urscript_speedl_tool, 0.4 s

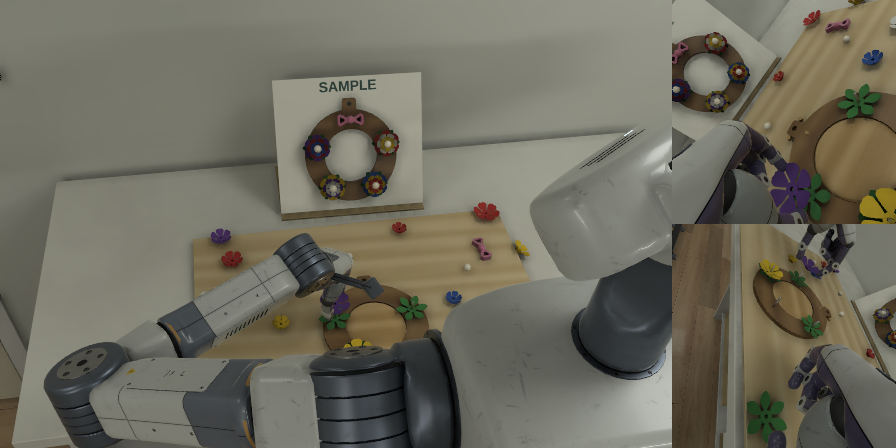R 334 959 674, 0 100 0, -93 0 37, 28, tips 16 17 107, 16 77 107, 6 44 74, -10 40 66, -22 39 60. L 24 934 739, 0 100 0, -35 0 -94, 27, tips 15 -17 124, 15 -75 125, 6 -44 70, -10 -40 63, -21 -40 57. Base. Camera 1006, 2 71 70, 100 -3 0

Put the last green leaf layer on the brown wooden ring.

speedl(in_tool([-0.001, -0.004, 0.077, 0.00, 0.00, 0.00]), a=5) # right
rq_move(180) # right
set_thumb([0.000, 0.000, 0.000]) # right
set_index([0.000, 0.000, 0.000]) # right
set_middle([0.000, 0.000, 0.000]) # right
set_ring([0.000, 0.000, 0.000]) # right
set_little([0.000, 0.000, 0.000]) # right
speedl(in_tool([0.003, 0.001, 0.031, 0.00, 0.00, 0.00]), a=5) # left
rq_move(223) # left
set_thumb([0.000, 0.000, 0.000]) # left
set_index([0.000, 0.000, 0.000]) # left
set_middle([0.000, 0.000, 0.000]) # left
set_ring([0.000, 0.000, 0.000]) # left
set_little([0.000, 0.000, 0.000]) # left
set_base([0.000, 0.000, 0.000])
